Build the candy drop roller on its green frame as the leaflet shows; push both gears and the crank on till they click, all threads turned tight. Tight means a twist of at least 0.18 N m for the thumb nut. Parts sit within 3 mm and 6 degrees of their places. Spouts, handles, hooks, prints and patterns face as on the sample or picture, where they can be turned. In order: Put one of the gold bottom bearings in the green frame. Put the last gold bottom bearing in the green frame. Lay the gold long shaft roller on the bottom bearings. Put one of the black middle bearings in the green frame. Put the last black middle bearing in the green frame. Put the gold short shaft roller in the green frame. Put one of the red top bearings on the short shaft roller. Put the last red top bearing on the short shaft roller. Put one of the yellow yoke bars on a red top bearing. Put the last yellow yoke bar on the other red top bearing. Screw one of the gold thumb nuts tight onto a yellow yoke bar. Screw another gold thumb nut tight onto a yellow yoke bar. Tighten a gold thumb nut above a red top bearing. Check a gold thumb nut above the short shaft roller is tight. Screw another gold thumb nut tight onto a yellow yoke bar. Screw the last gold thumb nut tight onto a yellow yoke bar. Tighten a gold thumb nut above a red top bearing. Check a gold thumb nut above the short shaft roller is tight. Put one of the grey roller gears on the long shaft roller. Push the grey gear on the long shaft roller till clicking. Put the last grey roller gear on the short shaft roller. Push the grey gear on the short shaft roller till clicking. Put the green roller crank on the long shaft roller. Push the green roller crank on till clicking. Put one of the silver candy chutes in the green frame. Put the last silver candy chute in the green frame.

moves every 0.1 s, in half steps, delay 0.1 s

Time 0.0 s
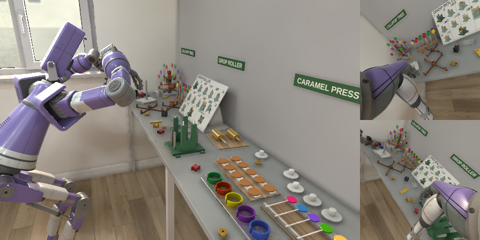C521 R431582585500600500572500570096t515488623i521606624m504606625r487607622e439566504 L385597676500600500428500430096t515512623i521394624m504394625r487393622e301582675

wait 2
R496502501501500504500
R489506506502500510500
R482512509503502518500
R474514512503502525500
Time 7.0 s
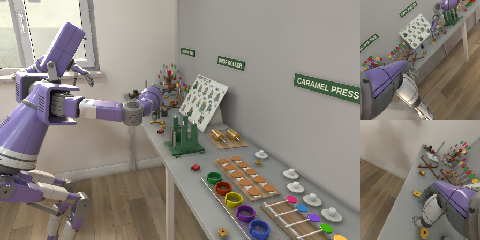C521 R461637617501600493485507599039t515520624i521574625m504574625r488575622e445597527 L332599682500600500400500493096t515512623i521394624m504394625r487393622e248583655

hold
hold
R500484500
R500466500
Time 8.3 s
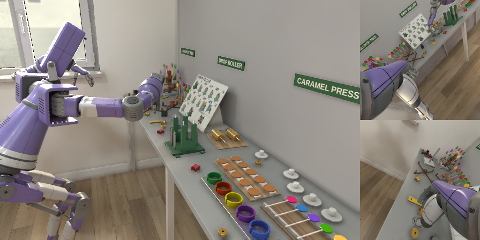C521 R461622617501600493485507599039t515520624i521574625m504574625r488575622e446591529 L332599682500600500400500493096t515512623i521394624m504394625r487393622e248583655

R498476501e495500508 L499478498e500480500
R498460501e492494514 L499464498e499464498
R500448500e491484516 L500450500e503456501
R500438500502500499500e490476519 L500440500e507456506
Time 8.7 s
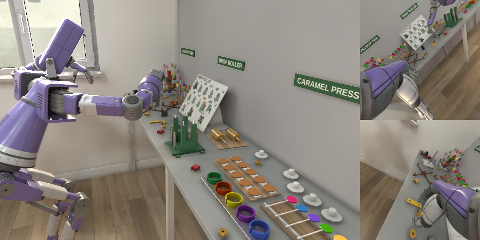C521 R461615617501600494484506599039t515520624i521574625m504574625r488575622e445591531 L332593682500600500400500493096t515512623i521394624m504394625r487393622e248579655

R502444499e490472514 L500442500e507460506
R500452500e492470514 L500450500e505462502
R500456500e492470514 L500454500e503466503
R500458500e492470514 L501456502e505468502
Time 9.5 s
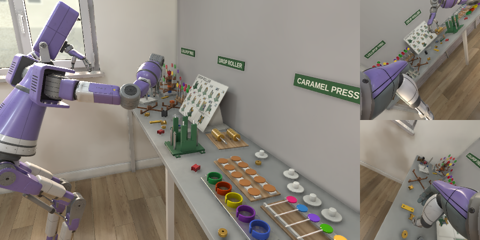C521 R461595617501600494484506599039t515520624i521574625m504574625r488575622e441579536 L332573682500600500400500493096t515512623i521394624m504394625r487393622e251564657

R500484500498500501500e490486512 L501482502e499474498
R500498500e493500509
hold
R500498500
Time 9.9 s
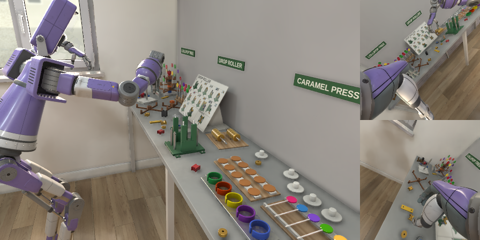C521 R461593617501600493484507599039t515520624i521574625m504574625r488575622e439576538 L332570682500600500400500493096t515512623i521394624m504394625r487393622e250559657

hold
hold
B500501499
B502503495
L500500500 B505507490
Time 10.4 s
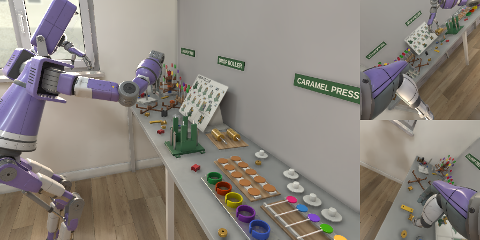C521 R461592617501600493485507599039t515520624i521574625m504574625r488575622e439577538 L333570682500600500400500493096t515512623i521394624m504394625r487393622e250559657

B507511483
B510515477
B512518471
B515522466
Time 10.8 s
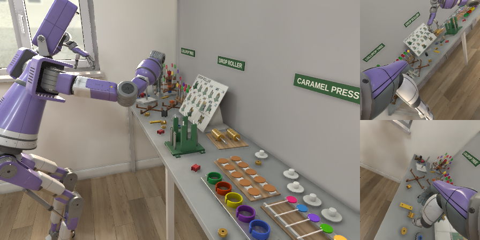C521 R463592615500600494490506599039t515520624i521574625m504574625r488575622e438577537 L339570687500600500400500498096t515512623i521394624m504394625r487393622e254559664

B517525461
B520528456
B522530451
B523533447
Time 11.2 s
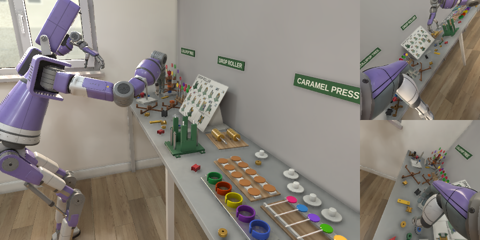C521 R468592610500600494501506600039t515520624i521574625m504574625r488575622e434577536 L352570696500600500400500510096t515512623i521394624m504394625r487393622e266559682

B525535443
B526536442
B528538439
B528539438
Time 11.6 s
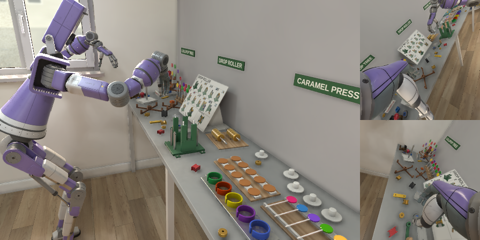C521 R474592602499600494518506598039t515520624i521574625m504574625r488575622e429577535 L374570706500600500403500526096t515512623i521394624m504394625r487393622e286559706

B528539437
B528540436
B528539437
B528539438
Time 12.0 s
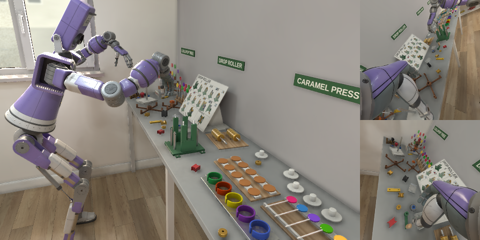C521 R479592593498600494535506594039t515520624i521574625m504574625r488575622e423577535 L399570713500600500409500543096t515512623i521394624m504394625r487393622e312559729

B528538438
B527537440
B525535444
B523533447
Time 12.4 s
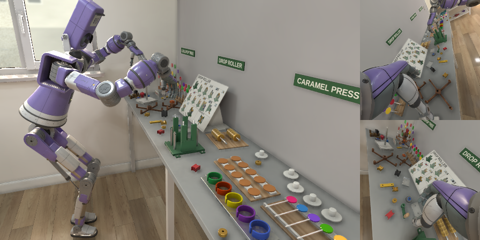C521 R483592584497600494551507586039t515520624i521574625m504574625r488575622e417577536 L425570716500600500418500558096t515512623i521394624m504394625r487393622e342559746

B521531451
B520528455
B518526459
B516522464
